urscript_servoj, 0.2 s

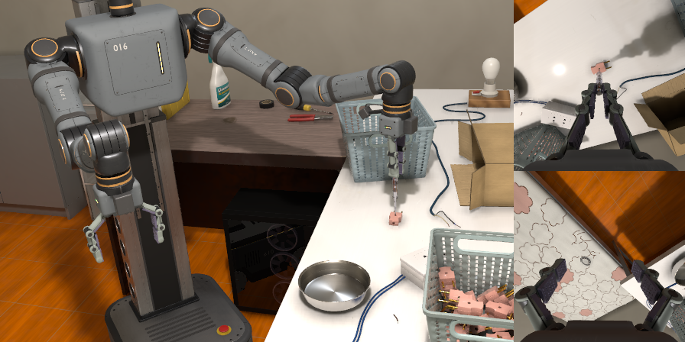R joints 56 0 59 0 -116 0, 641 -217 191, 0 0 -100, 0 100 0, 106. L joints 51 28 54 18 -108 5, 594 457 148, 0 0 -100, -37 93 0, 11. Torso joints 675. Camera 1676 -406 806, -82 38 -42, 45 89 -9
servoj([0.9857, -0.0004, 1.0342, -0.0008, -2.0184, -0.0004]) # right
rq_move(0) # right
servoj([0.8902, 0.4903, 0.9497, 0.3153, -1.8851, 0.0852]) # left
rq_move(228) # left
set_torso([0.675])

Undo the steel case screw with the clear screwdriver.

servoj([0.9894, -0.0016, 1.0273, -0.0020, -2.0160, 0.0000]) # right
servoj([0.8778, 0.4920, 0.9542, 0.3168, -1.8732, 0.6527]) # left
rq_move(250) # left
